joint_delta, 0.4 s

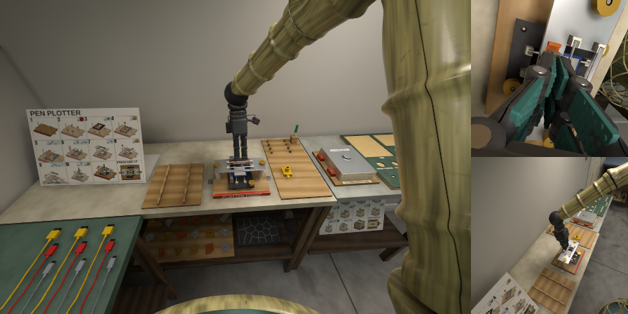R joints 141 1 22 96 -13 -65 114, 697 -53 109, -29 -5 -95, -96 -2 30, 2. Torso joints 530. Base. Head -3 39. Camera 136 -5 550, 78 -4 -63, -5 -100 0

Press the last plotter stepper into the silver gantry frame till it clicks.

R494498498500500506499498 B500500500
